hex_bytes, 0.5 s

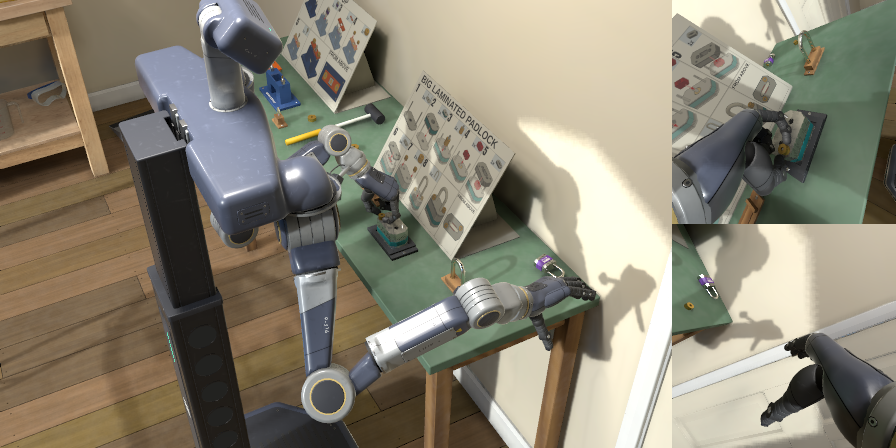R 372 1163 1080, 57 82 -5, 59 -37 71, 96, tips 15 -12 123, 21 106 124, 4 106 125, -13 107 122, -28 104 102. L 48 1292 1552, 0 100 1, -97 0 26, 1, tips 7 -35 106, 28 -58 109, 6 -44 69, -10 -42 62, -22 -40 56. Base. Camera 1346, -3 64 77, 100 5 0

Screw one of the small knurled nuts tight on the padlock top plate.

800800800800800800000800800800800800800800800800800800800800800800800800800800800800EEF8A081D7F176E7E17F2800800800800800800800800800800800800
